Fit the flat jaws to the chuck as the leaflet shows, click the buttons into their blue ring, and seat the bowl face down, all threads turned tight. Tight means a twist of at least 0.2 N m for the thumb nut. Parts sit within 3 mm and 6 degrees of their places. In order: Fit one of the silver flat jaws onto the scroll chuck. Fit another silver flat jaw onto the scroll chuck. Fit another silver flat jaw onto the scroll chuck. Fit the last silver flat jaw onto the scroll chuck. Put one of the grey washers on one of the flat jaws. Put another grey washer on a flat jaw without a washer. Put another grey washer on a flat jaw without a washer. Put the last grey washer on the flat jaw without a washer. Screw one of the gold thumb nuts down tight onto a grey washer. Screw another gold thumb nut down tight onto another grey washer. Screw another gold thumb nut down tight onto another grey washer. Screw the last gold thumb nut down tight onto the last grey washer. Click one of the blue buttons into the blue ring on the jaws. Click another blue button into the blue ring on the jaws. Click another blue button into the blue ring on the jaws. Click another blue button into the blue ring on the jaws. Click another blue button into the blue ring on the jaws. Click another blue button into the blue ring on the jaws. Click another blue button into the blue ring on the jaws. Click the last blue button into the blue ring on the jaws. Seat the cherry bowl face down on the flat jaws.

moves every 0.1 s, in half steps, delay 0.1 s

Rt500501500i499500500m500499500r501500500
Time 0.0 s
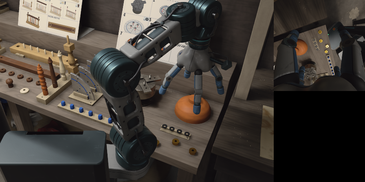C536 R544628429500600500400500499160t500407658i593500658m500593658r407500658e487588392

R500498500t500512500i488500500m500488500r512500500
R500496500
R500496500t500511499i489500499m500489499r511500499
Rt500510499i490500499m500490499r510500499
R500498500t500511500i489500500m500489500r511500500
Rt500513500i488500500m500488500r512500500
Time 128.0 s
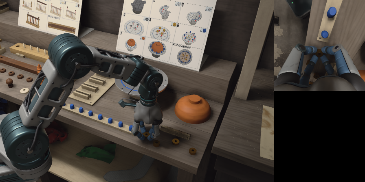C536 R510689440500600500583500555021t500477657i522500657m500518657r482500657e457586408

R500470500t500508496i487500494m500487493r512500494
R501444506500492500500t500508496m500486493
R502420516500476500500t500508496i486500494
R502408533500454500500t500509496i485500493m500485492r513500493
R502412549500432500500t500510496i484500492m500483492r515500493
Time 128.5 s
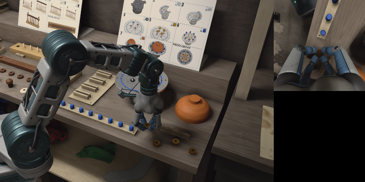C536 R510676442500600500576499564020t500478657i521500657m500517657r482500657e454583407

R504428561498414500500t500511495i482500491m500482490r516500491
R506442567498404500500e510510534
R505454569500402502500r516500492
R506464567500402502500
R508472567500402498500
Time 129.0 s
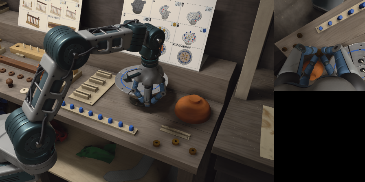C536 R511659458500600500507500600019t500478657i521500657m500517657r483500656e454583414

R505476569501402496500
R504478567502402496500
R503482569503402494500
R505486569503402492500
R504488567501402492500
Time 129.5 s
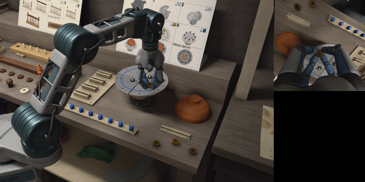C536 R512653476502600502427500568019t500478657i521500657m500517657r483500657e458586425

R506492567501402492500e515522542
R506496567501402494500e519526543
R504498565499406496500
R504500561497412496500
R503504555496422498500
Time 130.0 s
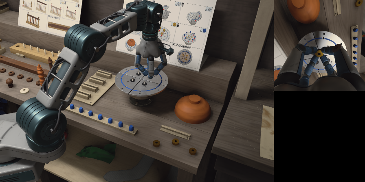C536 R513652494503600505401504488019t500478657i521500657m500517657r483500657e462591436

R505508543496436499500
R504516529494456501500
R502526516493478505500
R501524506e513522512
R500512502498500502500
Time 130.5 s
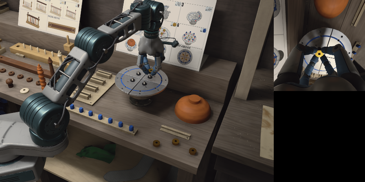C536 R514656502500600501415500448019t500478657i521500657m500517657r483500657e466598447

Ri481499490m499481490r515499492
hold
R500500500
hold
R498502500i482499491m499481490r515499493
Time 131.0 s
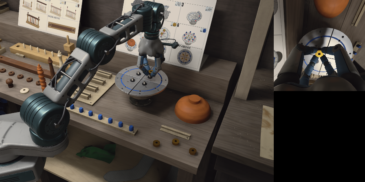C536 R514657502500600500414500448019t500478657i521500657m500517657r482500657e467600448

R494506503i482499491m499481490r515499493
R494510501i482499491m499481490r515499493
R498510500i482499490m499481489r515499492
R500510500i481499490m499481489r515499492
R498510502i482499490m498481489r515499492
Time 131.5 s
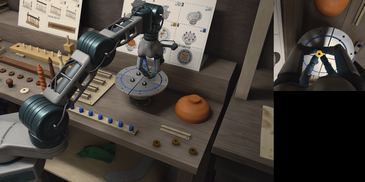C536 R513659502500600500414500448019t500478657i521500657m500517657r482500657e467602447

R500508500i482499491m498481490r515499492
Ri482499491m498482490r515499492
Ri482499491m498482490r515499492
Ri482499491m498482490r515499492
Ri482499491m498481490r515499492
R500502500500524500500i482499491m498481490r515499493e502504498
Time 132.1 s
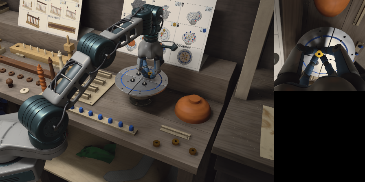C536 R513660502500600500414500448019t500478657i521500657m500517657r482500657e468603447

R500502502500568500500i482499491m498481490r515499493
R502502502500602500500i482499491m498481490r515499493e499500504
R502502502500614500500i482499491m498481490r515499492
R502502502500616500500i482499491m498481490r515499492
R502502500500616500500i482499491m498481490r515499492e486460512
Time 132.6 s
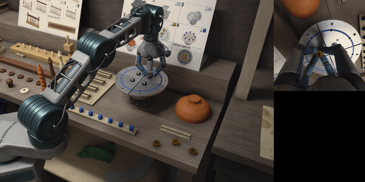C536 R513660503500600500402500518019t500478657i521500657m500517657r482500657e467603448

R504504501500616500500i482499491m498481490r515499492
R502502498500616500500i482499491m498481490r515499492
R502502498500614500500i482499491m498481490r515499493
R502504496500614500500i482499491m498481489r515499492
R502502496500616500500i482499491m498481489r515499492
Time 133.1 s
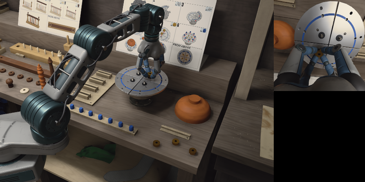C536 R514660503500600500466500594019t500478657i521500657m500517657r482500657e465597449

R503502494500616502500i482499491m497481490r515499492
R501504494500616502500i482499491m497481490r515499492
R501502494500616500500i482499491m497481489r515499492
R499502494500616500500i482499491m497481489r515499492
R499504494500616502500i482499491m497481489r515499492
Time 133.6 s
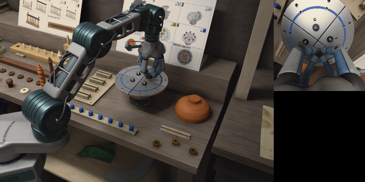C536 R515660502501600500564499577019t500478656i521500657m500517657r482500657e465595450

R497502494500616502500i482499491m497481489r515499492
R497502496500616502500i482499491m497481489r515499492e500494500
R497502496500614500500i482499491m497481489r515499492
R495502495500614500500i482499491m497481489r515499492
R494502497500616502500i482499491m497481490r515499493e500498498
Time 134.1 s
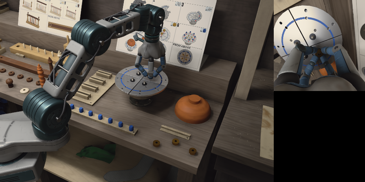C536 R514660502501600500599499484019t500478656i521500657m500517657r483500657e464593450

R494502497500616502500i482499491m497481490r515499493
R494502499500614502500i482499491m497481490r515499493
R494504499500614500500i482499491m497481490r515499493
R496504499500616500500i482499491m497481490r515499492
R496502501500616502500i482499491m497481490r515499492e500498502
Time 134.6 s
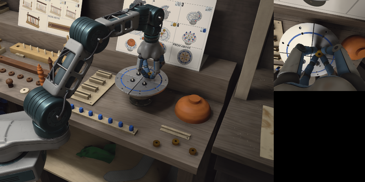C536 R514660501500600501536500407019t500478656i521500657m500517657r483500657e463591450

R496502501500590502500i482499491m497481490r515499492
R498502502500546500500i482499491m497481490r515499492
Ri482499491m497481490r515499492
R498502500i482499491m497481490r515499492
Ri482499491m497481490r515499492
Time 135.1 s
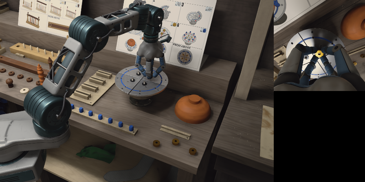C536 R513660502500600500484500401019t500478656i521500657m500517657r483500657e462590450

R500500500500500500500i482499491m497481490r515499492
Ri482499491m497481490r515499492
Ri482499491m497481490r515499492
Ri482499491m497481490r515498492
Rt500509496i484499492m497484491r513499493
R498502500500498500500t500504499i493499498m499493497r505499498
R498502500500496500500t500499500i501500500m500501500r499500500
R498504502500494502500t500497500i503500500m500503500r497500500
R498504502498492502500t500497500i503500500m500503500r497500500
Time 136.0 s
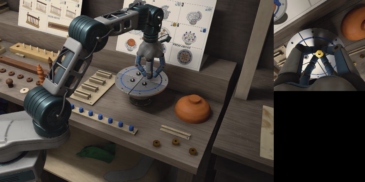C536 R513660502500600500486501401022t500477657i523500658m500518657r481500657e462590450

R500502500498462500500t500498500
R500498500500424500500
R502498500502400500500t500502500i500500499r499500500
R502500502500390500500
R502498502500388500500
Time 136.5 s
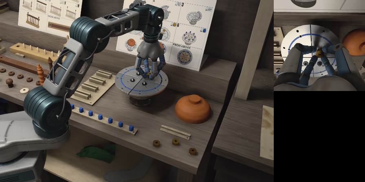C536 R513660502500600500541500409027t500475657i525500657m500521658r479500657e463591451

R502498502500388500500i499500500
R502498500500386500500m500499499
R500500500500386500500e505512495
R500500502500386500500
R500500498500388500500m500498499
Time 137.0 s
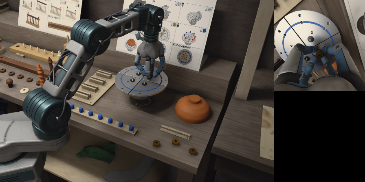C536 R514660502500600500599500488027t500477657i524500657m500522658r478500657e463593450

R500500500500388500500
R498500502500386500500m500497499
R500500500500386500500
R500500500500388500500
R500500500498388500500
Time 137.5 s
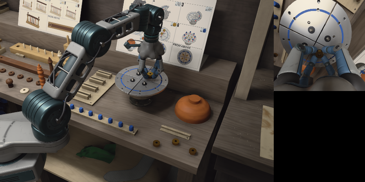C536 R514660502500600500562499578026t500477657i524500657m500522657r478500657e464594449

R498500500498388500500e500512498
R498500500500388500500m500497499
R500500498500386500500m500497499
R500500500500386500500
R498500500500388500500r501500499
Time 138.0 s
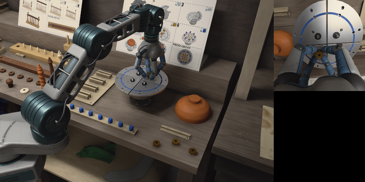C536 R514660502500600500465500594025t500477657i524500657m500521657r478500657e465596449

R500500498500388500500r502500499
R500500498500388500500m500498499
R500500500500388500500
R500500498500386500500
R500500498500386500500m500499499e504518497
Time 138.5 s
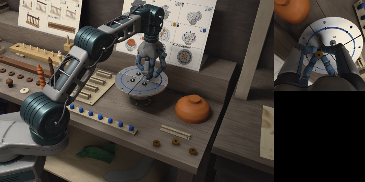C536 R514660502500600500402500520025t500476657i524500657m500520657r478500657e466598448

R500500500500390500500t500500499e511530495
R500500500500424498500
R500500498500468500500
Rr499500500
Rm500499500r501500500
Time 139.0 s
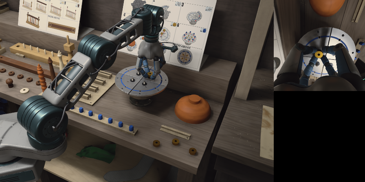C536 R514660502500600500410500456024t500476656i524500657m500520656r478500657e468604447

Rm500500501
hold
Rt500500501i498500500m500498500r499500500
Rt500502501i496500500m500496500
R500500500500502500500
R502500500500504500500t500504500i496500500m500501500
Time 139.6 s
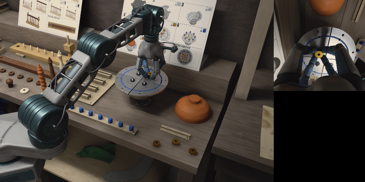C536 R514660502500600500410499457024t500476657i523500657m500519657r477500657e468603447

R502500500500506500500t500499500i496500500
Re506506499
R500500500500506498500t500505498i493500497m500489496r508500497
R500502500500536500500t500512495i485500492m500481492r516500493
R498500502502572500500t500515493i480500488m500476488r521500489
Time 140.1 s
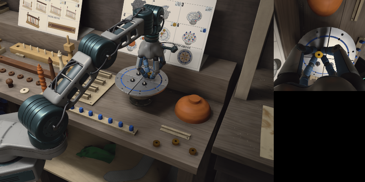C536 R514660502500600500408500461023t500477657i519500657m500520657r478500657e469605447

R500500502500598500500t500515493i478500487m500475486r522500488
R500500502500608500500t500516492i476500486m500473484r524500487e485466508
R500500500500612500500
R500500500500614500500i477500486
R502498500500614500500
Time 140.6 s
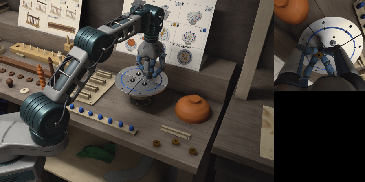C536 R514660502500600500409500542019t500480656i518500656m500518657r480500656e466598448

R500498500500614500500
R500498498500612500500e500496502
R500498498500612500500
R500498498500612500500
R500498498500614500500
